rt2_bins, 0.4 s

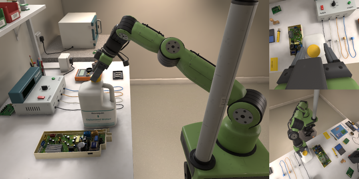R 316 555 278, 0 56 -83, 100 1 1, 65. Camera -513 407 727, 84 -3 -54, -4 -100 0

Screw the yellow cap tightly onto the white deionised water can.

0 127 127 127 127 127 173 187
